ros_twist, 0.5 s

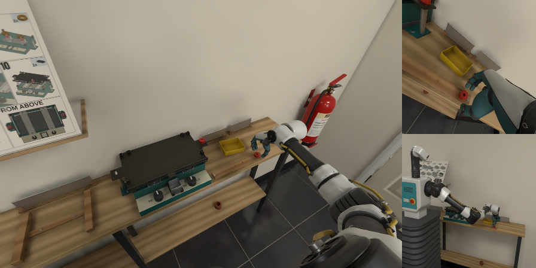R 460 -565 49, -1 0 -100, 100 -2 -1, 41, tips 15 19 124, 23 75 125, 7 75 125, -10 40 66, -22 39 59. Base. Head -28 40. Camera 73 -47 662, 67 -36 -65, -47 -88 0

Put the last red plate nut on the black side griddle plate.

twist: {linear: {x: 0.001, y: -0.002, z: -0.002}, angular: {x: 0.00, y: 0.00, z: 0.00}}
gripper: {position: 0.041}
thumb: {thumb_x: 0.000, thumb_y: 0.000, thumb_z: 0.000}
index: {index_x: 0.000, index_y: 0.000, index_z: 0.000}
middle: {middle_x: 0.000, middle_y: 0.000, middle_z: 0.000}
ring: {ring_x: 0.000, ring_y: 0.000, ring_z: 0.000}
little: {little_x: 0.000, little_y: 0.000, little_z: 0.000}
cmd_vel: {linear: {x: 0.000, y: 0.000}, angular: {z: 0.000}}
head: {pan: 0.00, tilt: 0.00}
